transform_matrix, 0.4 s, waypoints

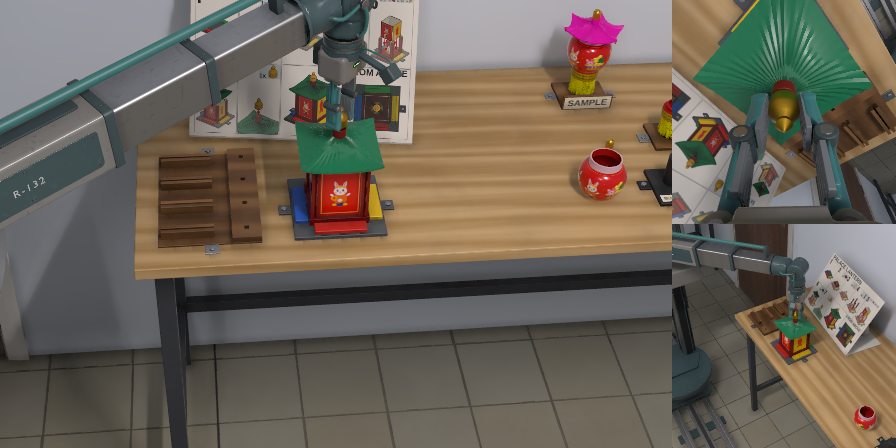R 670 421 202, 0 0 -100, -65 -76 0, 25. Base. Camera 458 -1062 1284, 11 74 -66, 99 -11 3
matrix: 0.763 -0.646 0.000 0.670 -0.646 -0.763 0.000 0.421 0.000 0.000 -1.000 0.202; gripper: 0.025
base: 0.000 0.000 0.000

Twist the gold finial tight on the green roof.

matrix: -0.260 -0.966 0.000 0.670 -0.966 0.260 0.000 0.421 0.000 0.000 -1.000 0.202; gripper: 0.013
